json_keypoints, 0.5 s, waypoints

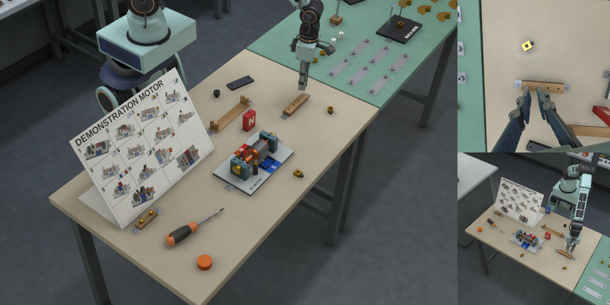R 491 267 92, 0 0 -100, 34 -94 0, 16. Base. Camera 1245 -1118 1301, -44 56 -71, 79 62 0
{"arm": {"points": [491.9, 267.3, 212.1, 485.4, 283.9, 92.1, 497.5, 250.1, 92.2]}, "base": [0.0, 0.0, 0.000]}

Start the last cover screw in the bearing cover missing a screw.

{"arm": {"points": [487.9, 286.1, 191.7, 479.7, 302.2, 71.7, 496.1, 270.3, 71.7]}, "base": [0.0, -0.1, 0.000]}
